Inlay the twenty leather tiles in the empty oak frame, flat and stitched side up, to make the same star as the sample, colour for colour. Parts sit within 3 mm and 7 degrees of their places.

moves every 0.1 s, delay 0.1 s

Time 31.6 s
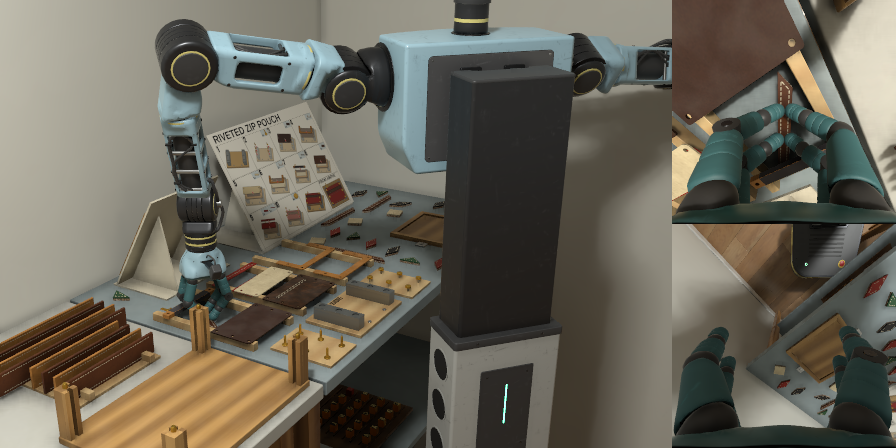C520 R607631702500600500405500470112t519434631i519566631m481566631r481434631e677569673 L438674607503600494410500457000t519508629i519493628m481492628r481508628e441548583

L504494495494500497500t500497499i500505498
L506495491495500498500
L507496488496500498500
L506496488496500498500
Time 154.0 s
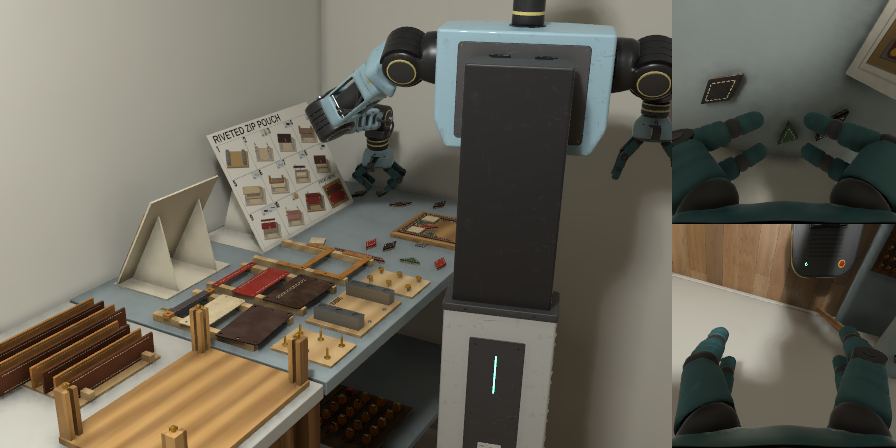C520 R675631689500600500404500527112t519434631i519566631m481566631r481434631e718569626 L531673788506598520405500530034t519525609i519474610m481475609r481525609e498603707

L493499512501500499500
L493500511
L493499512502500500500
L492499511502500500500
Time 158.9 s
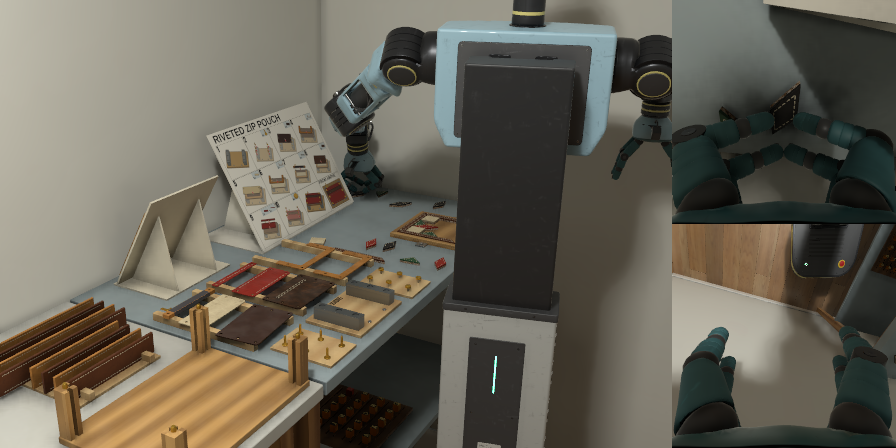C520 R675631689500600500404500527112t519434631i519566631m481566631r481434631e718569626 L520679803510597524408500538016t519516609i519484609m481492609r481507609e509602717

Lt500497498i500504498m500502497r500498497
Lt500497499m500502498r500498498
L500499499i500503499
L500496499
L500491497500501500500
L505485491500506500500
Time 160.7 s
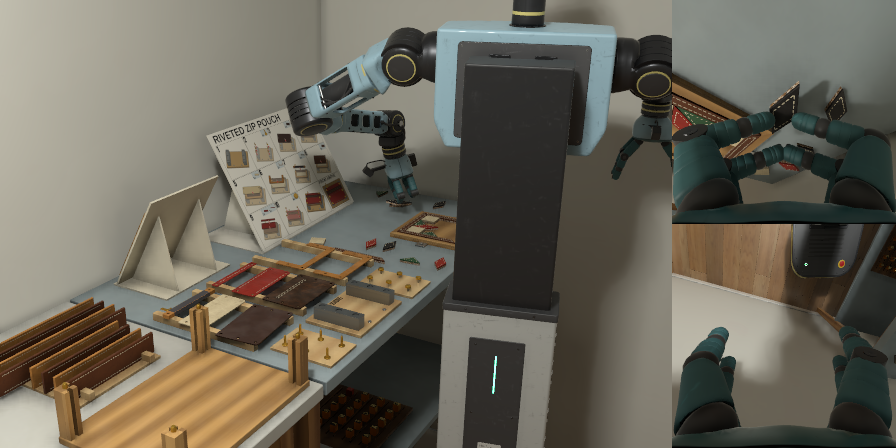C520 R675631689500600500404500527112t519434631i519566631m481566631r481434631e718569626 L551671753525597502497499600014t519514609i519484609m481494608r481506608e486598699

L538501439499541499500
L533504446499536499500
L527507455499530499500
L519508468499521500500
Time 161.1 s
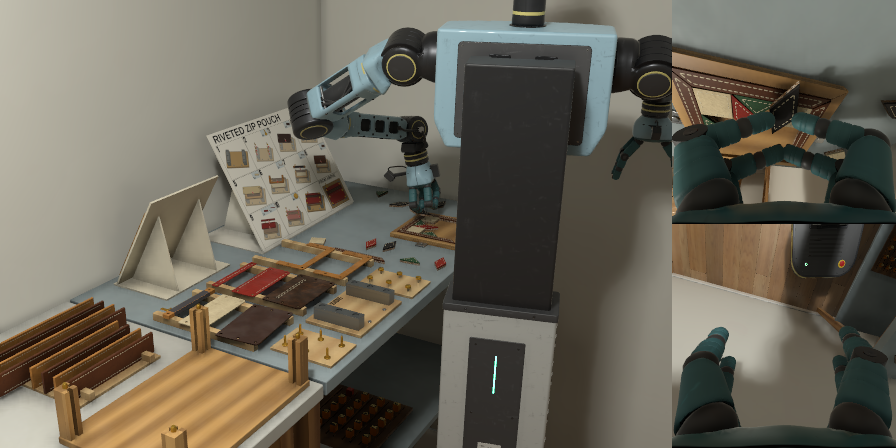C520 R675631689500600500404500527112t519434631i519566631m481566631r481434631e718569626 L561672736524597492536499593014t519514609i519484609m481494608r481506608e487599698

L512507480499513500500
L506504490
hold
L500500498500501500500
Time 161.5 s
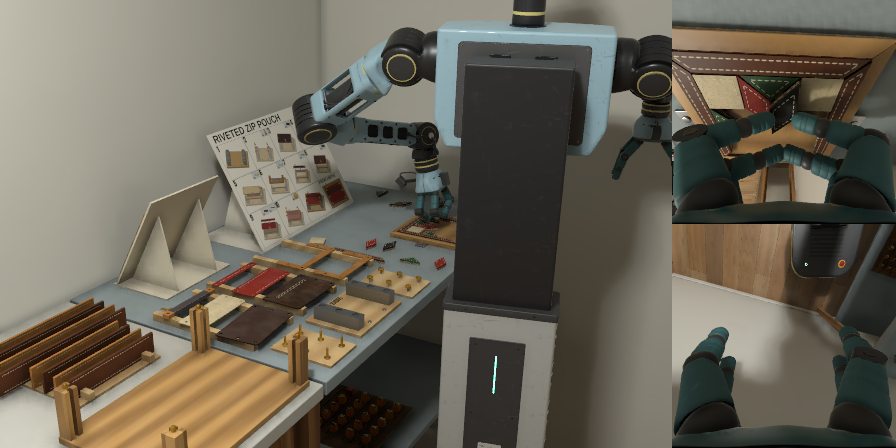C520 R675631689500600500404500527112t519434631i519566631m481566631r481434631e718569626 L565675729522597488550500587014t519514609i519484609m481494608r481506608e489602698

hold
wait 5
L501500500
L501501500
L501501500
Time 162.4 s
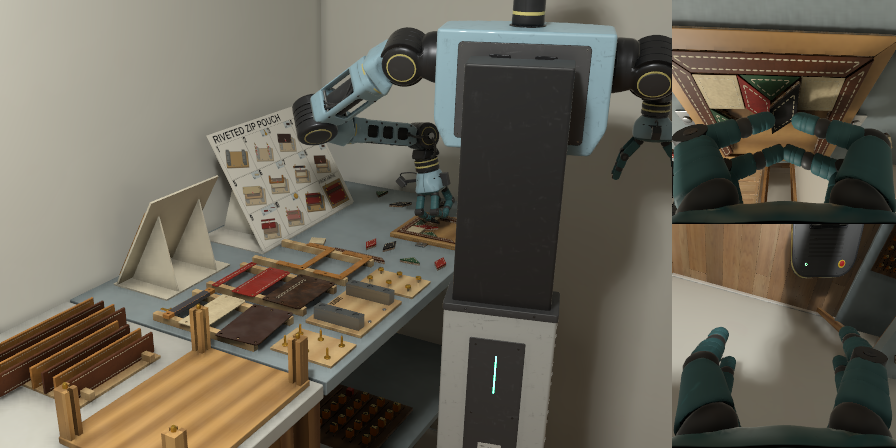C520 R675631689500600500404500527112t519434631i519566631m481566631r481434631e718569626 L565675729522597487550500587014t519514609i519484609m481494608r481506608e489602698

L500502500
L500503500
L499503499
L498504500500501500500
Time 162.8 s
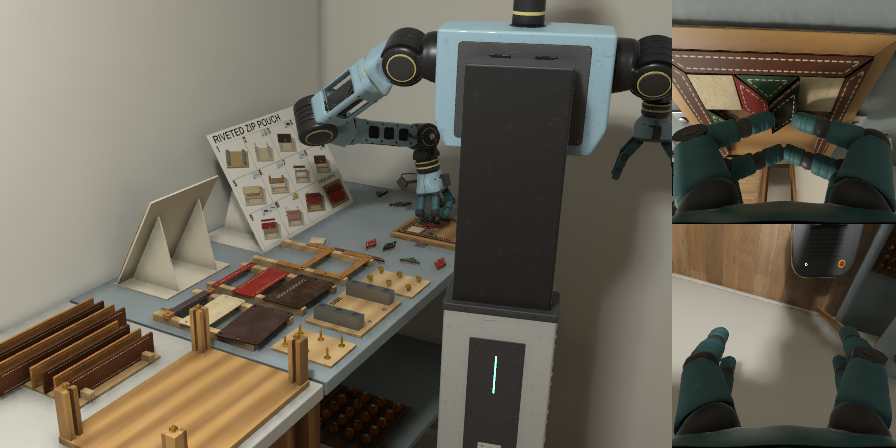C520 R675631689500600500404500527112t519434631i519566631m481566631r481434631e718569626 L566676729522597487550500587014t519514609i519484609m481494608r481506608e490603698

L497504500500502500500
hold
hold
hold
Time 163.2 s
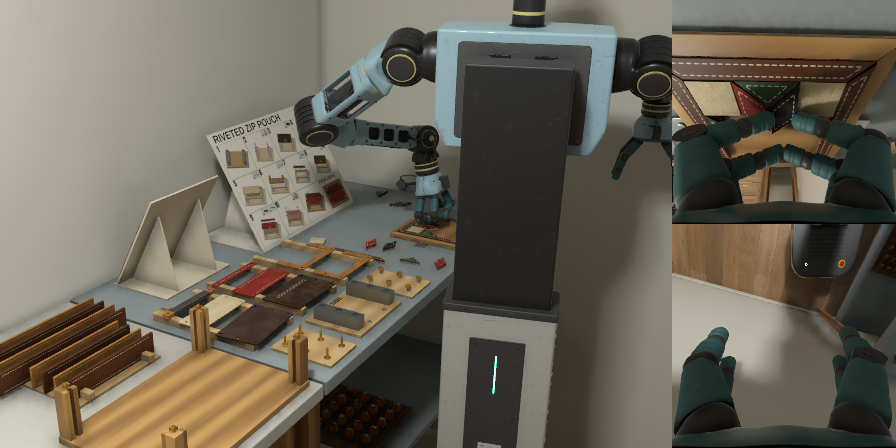C520 R675631689500600500404500527112t519434631i519566631m481566631r481434631e718569626 L565677729522597487551500586014t519514609i519484609m481494608r481506608e490603698

hold
Lt500498499i500504497m500502498r500498498
L499499499t500499500i500499500m500500501r500499500
L499498499t500502500i500498500m500498500r500502500
L499497499t500505500i500495500m500496500r500504500
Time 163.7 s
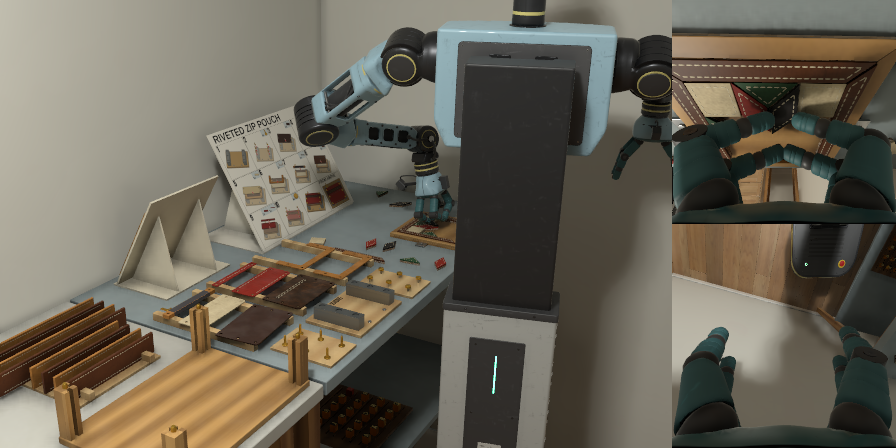C520 R675631689500600500404500527112t519434631i519566631m481566631r481434631e718569626 L565677729522597487552500586014t519514609i519484609m481493609r481506608e490603698

L500494499t500511501i500490501m500485500r500516500
L499491501t500509500i500492500m500484500r500517500
L496490509500495499500i500495500m500486501r500514501
L491491520500488499500t500502500
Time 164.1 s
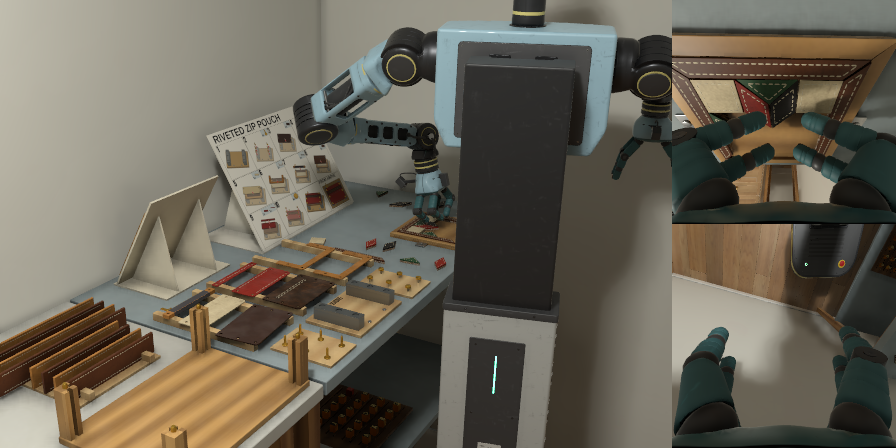C520 R675631689500600500404500527112t519434631i519566631m481566631r481434631e718569626 L565675730522597487551500586031t519524609i519476610m481481609r481520609e490602698

L485494536500479500500
L479497549500472500500
L475498560500466500500
L472499566500462500500
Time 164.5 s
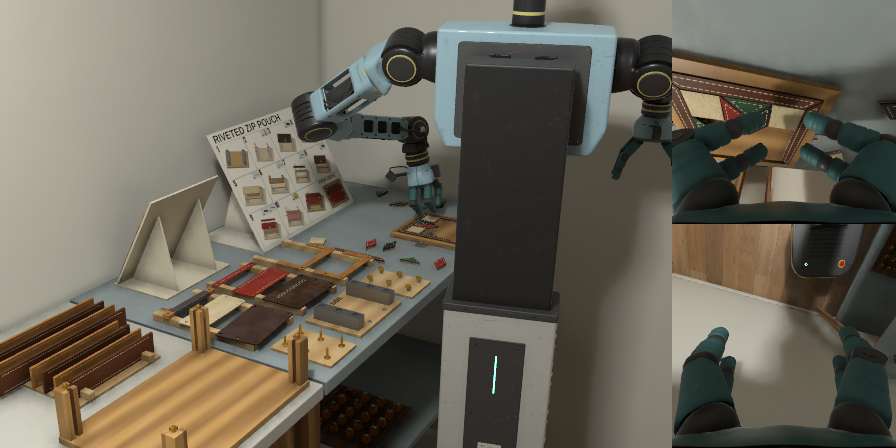C520 R675631689500600500404500527112t519434631i519566631m481566631r481434631e718569626 L559673745525597494524500597033t519525609i519475610m481476609r481524609e489601700

L471499569501459500500
L470499570501458500500
L470499570501458500500
L471499570501458501500
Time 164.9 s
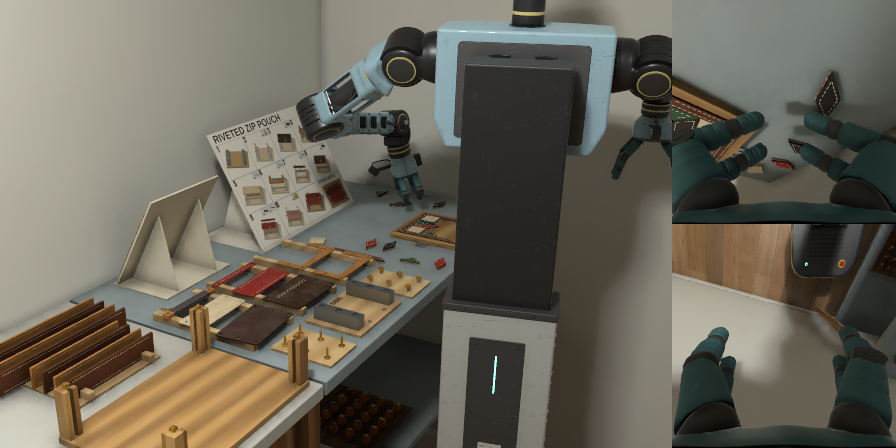C520 R675631689500600500404500527112t519434631i519566631m481566631r481434631e718569626 L551673766526597504482501598033t519525609i519475610m481476609r481524609e492602703

L471499570501459501500
L472499568501460501500
L475499559501464501500
L480499548501470501500
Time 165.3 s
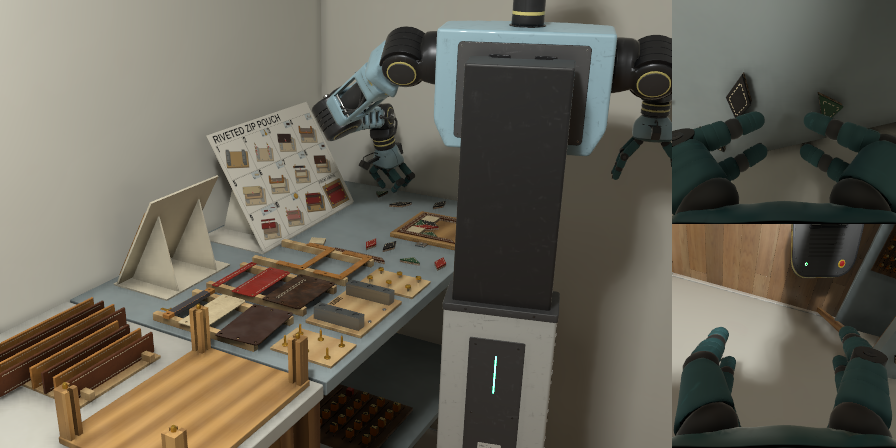C520 R675631689500600500404500527112t519434631i519566631m481566631r481434631e718569626 L541673790521597514440502580033t519525610i519475610m481475609r481524609e502603711

L487500533502479501500
L492500521502487501500
hold
hold
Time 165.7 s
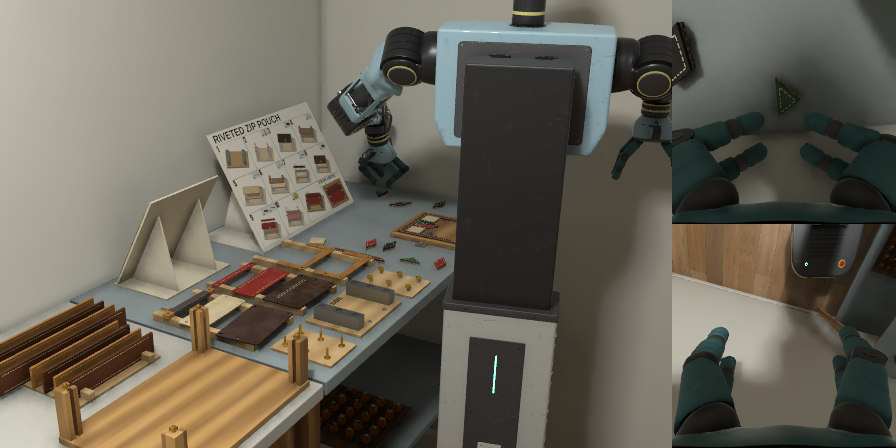C520 R675631689500600500404500527112t519434631i519566631m481566631r481434631e718568626 L537673802517597519422501563033t519525610i519475610m481475609r481524609e511602718

L499500500
hold
hold
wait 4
L499503499500499500500t500499499i500501499m500501499r500499499
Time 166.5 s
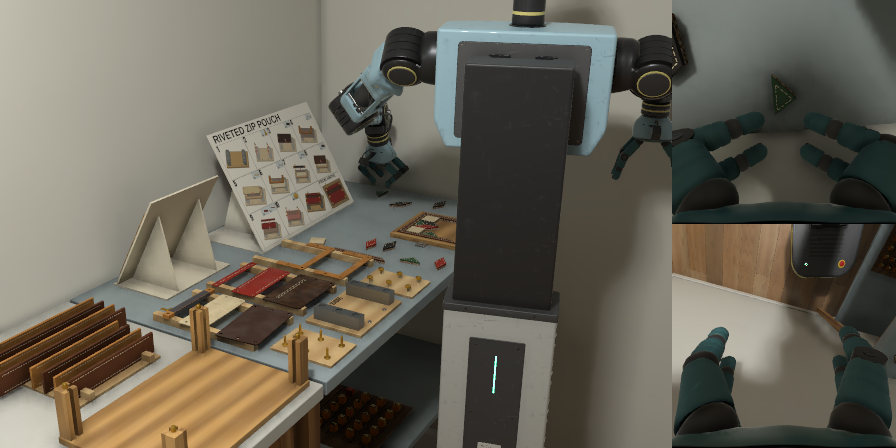C520 R675631689500600500404500527112t519434631i519566631m481566631r481434631e718569626 L536673802516597520422500562033t519525610i519475610m481475609r481524609e511601718

L498507499500498500500t500497499i500504498m500504498r500496498
L499510499t500499499i500501499m500501499r500499499
L499511498500498500500t500498499i500504499m500504499r500496499
L500511498t500499500i500501500m500501500r500499500
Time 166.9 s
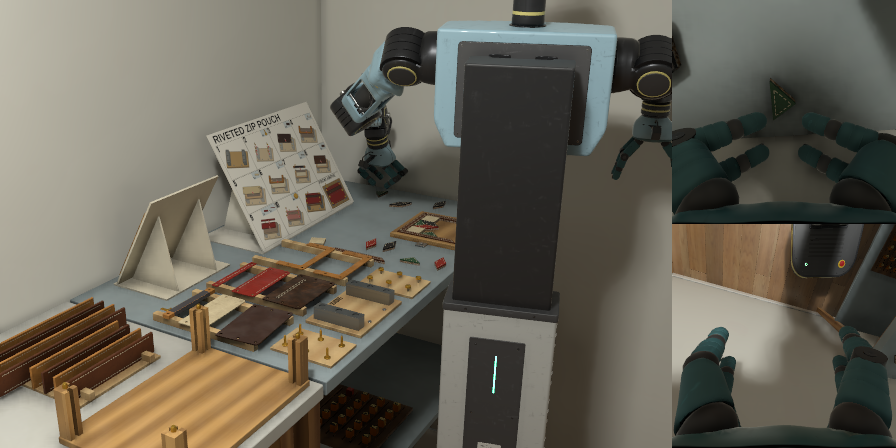C520 R675631689500600500404500527112t519434631i519566631m481566631r481434631e718569626 L536676802516597520421500561030t519523609i519477608m481478608r481522608e512602719

L500509499t500497499i500504499m500503499r500496499
L499506499t500501501i500499501m500499501r500501501
L499503499t500500501i500500501m500500501r500501501
Lm500499501
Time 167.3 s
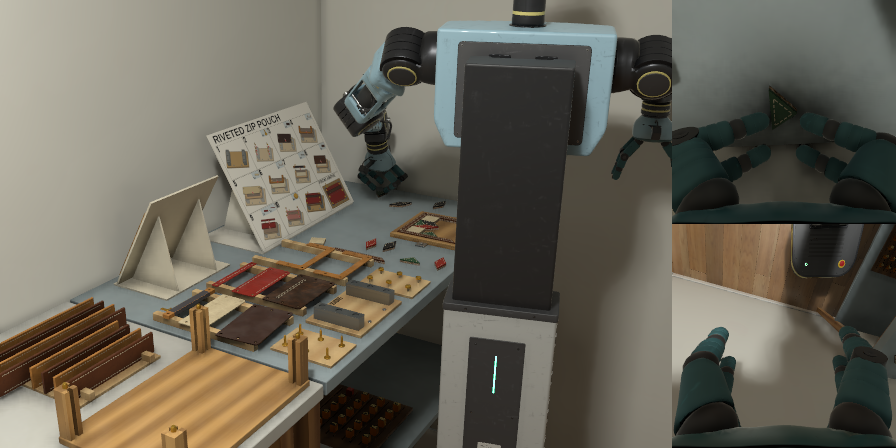C520 R675631689500600500404500527112t519434631i519566631m481566631r481434631e718568626 L536679802516597521420500560026t519522608i519479608m481479608r481520608e514602719

L500500499
hold
hold
Lt500495500i500505500m500505500r500495500
hold
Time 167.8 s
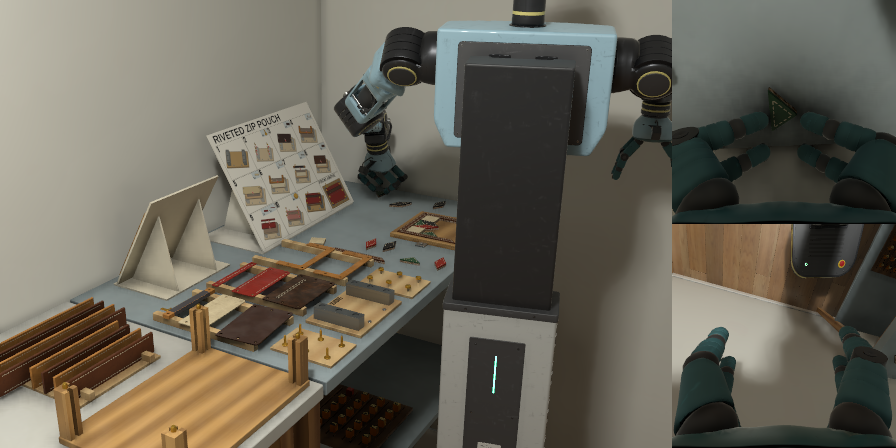C520 R675631689500600500404500527112t519434631i519566631m481566631r481434631e718568626 L536679802516597521420500560027t519522609i519479609m481479609r481521609e515602719

Lt500495500i500505500r500495500
Lt500495500i500505500m500505500r500495500
Lt500495500i500505500m500505500r500495500
Lt500499500i500501500r500495500
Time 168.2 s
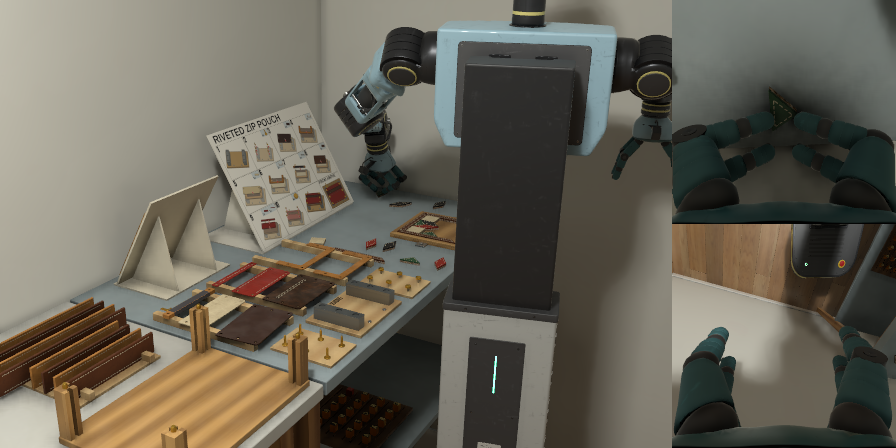C520 R675631689500600500404500527112t519434631i519566631m481566631r481434631e718568626 L536679802516597521420500560014t519515609i519485609m481485609r481515609e515602719

Lt500501500i500499500m500505500r500495500
Lm500505500r500495500
Lm500505500r500495500
Lm500505500r500495500
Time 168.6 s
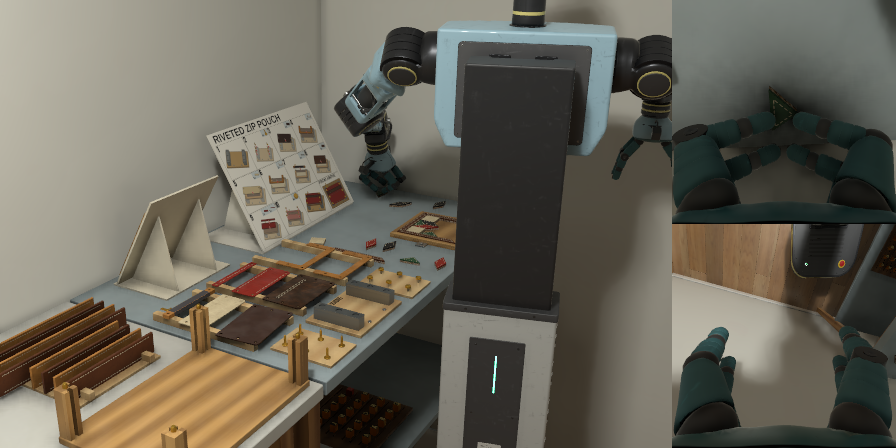C520 R675631689500600500404500527112t519434631i519566631m481566631r481434631e718569626 L536679802516597521420500560015t519515609i519484609m481490609r481510609e515602719

Lm500505500r500495500
Lt500499500i500501500m500501500r500499500
Lt500497499i500504498m500502498r500498498
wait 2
L500496499
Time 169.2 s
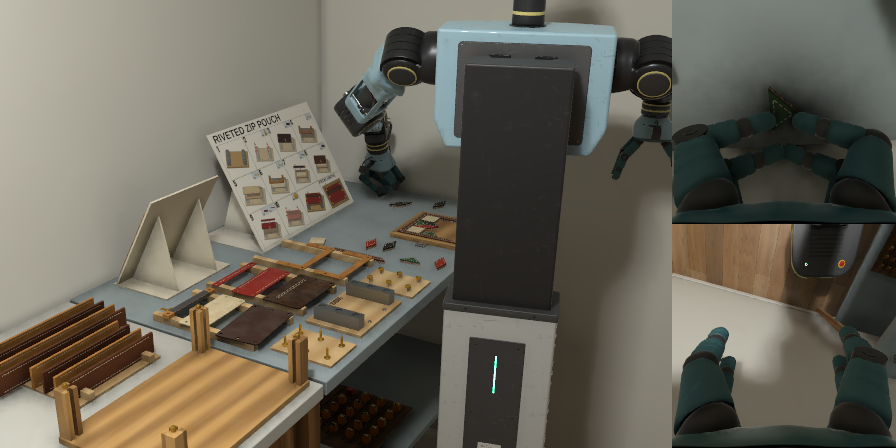C520 R675631689500600500404500527112t519434631i519566631m481566631r481434631e718569626 L536679802516597521420500560014t519515609i519485609m481493608r481506609e515602719

L500492498
L501485497
L501481494
L503481491
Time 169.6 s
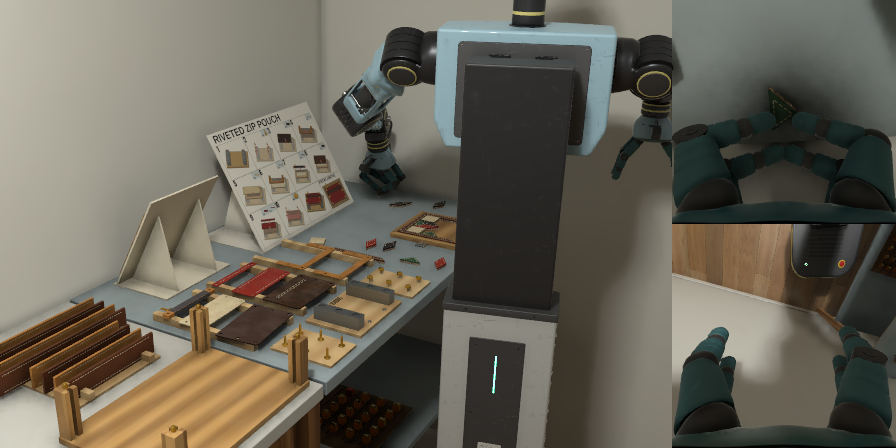C520 R675631689500600500404500527112t519434631i519566631m481566631r481434631e718568626 L536676802516597521420500560014t519515609i519485609m481493608r481506608e512602718

L504485489t500497498i500504498r500498498
L506491487i500505498m500503498r500497498
L506496486
L507498485
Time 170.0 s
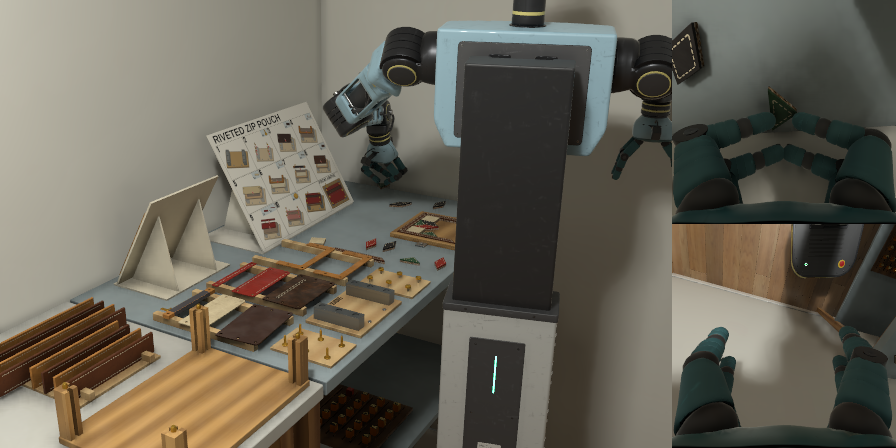C520 R675631689500600500404500527112t519434631i519566631m481566631r481434631e718569626 L538672799515597521420500560013t519515609i519485609m481493608r481506608e507602715

L507499484t500498499i500504498m500501499r500498499
L507499484e494505491
L507499484
L507499484
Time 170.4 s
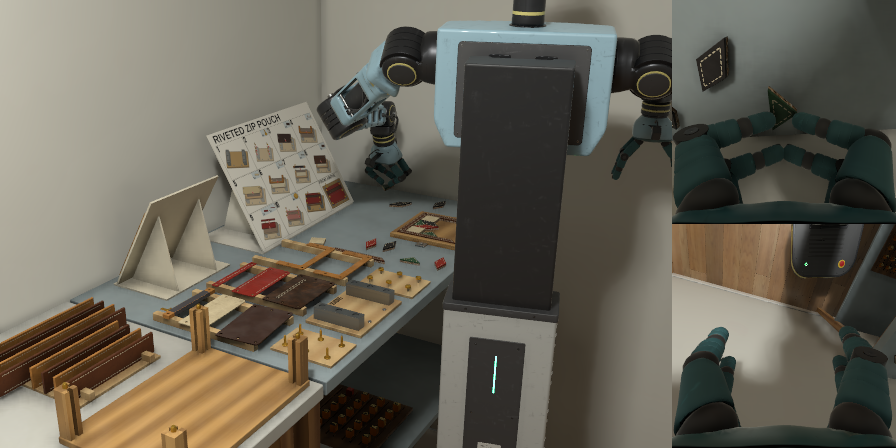C520 R675631689500600500404500527112t519434631i519566631m481566631r481434631e718568626 L540671794515597521420500560013t519515609i519485609m481493608r481506608e504604712

L507500484
L507500484
L507500485
L507499485
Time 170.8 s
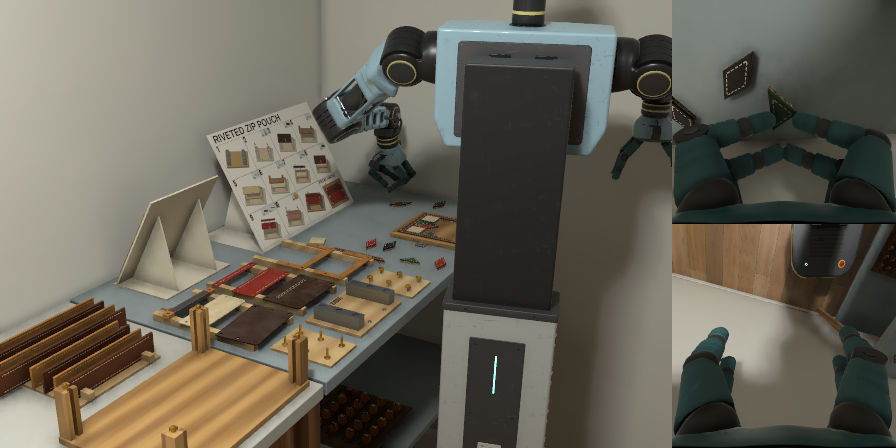C520 R675631689500600500404500527112t519434631i519566631m481566631r481434631e718568626 L542671789515597521420500560013t519515609i519485609m481493608r481506608e502604709

L507499484
L507499484
L507499485
L507500485
